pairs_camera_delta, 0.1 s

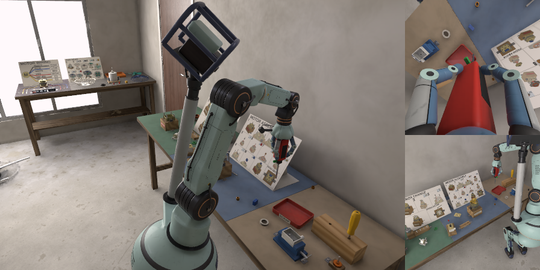R 341 85 1181, 0 90 43, 57 -36 74, 40, tips 0 -28 146, 21 13 145, -27 15 146. Base. Camera 865, 1 -90 -43

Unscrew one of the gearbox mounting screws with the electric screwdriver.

position x=-43 y=-34 z=+37 rotation rx=+0.4 ry=-0.2 rz=+0.3 grip=-15 thumb thumb_x=+0 thumb_y=+22 thumb_z=-9 index index_x=-20 index_y=-11 index_z=-10 middle middle_x=+26 middle_y=-22 middle_z=-16 | base forward=+0 left=+0 turn_left=+0.0
